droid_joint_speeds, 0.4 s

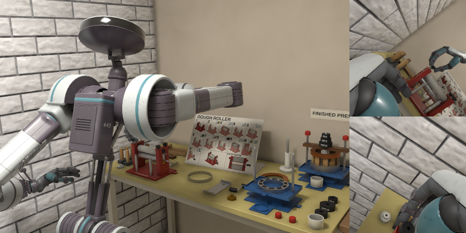R joints 106 14 -95 110 75 -49 22, 499 271 187, -3 2 -100, 18 98 1, 16, tips 20 38 153, 33 75 154, 9 74 154. L joints -47 1 44 122 140 -65 -24, 135 369 82, 46 -89 -4, -89 -46 -3, 60, tips 21 -18 153, 30 -98 155, 6 -98 154. Torso joints 514. Base. Camera -933 -864 675, 84 50 -20, 51 -86 -5

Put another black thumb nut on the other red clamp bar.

[0.00, 0.00, 0.00, 0.01, 0.00, -0.01, 0.00, 0.99, 0.000, 0.000, 0.000, 0.001, -0.002, -0.002, 0.000, 0.000, -0.002, 0.00, 0.00, 0.00, 0.00, 0.00, 0.00, 0.00, 0.50, 0.000, 0.000, 0.000, 0.000, 0.000, 0.000, 0.000, 0.000, 0.000, 0.000, 0.000, 0.000, 0.000]
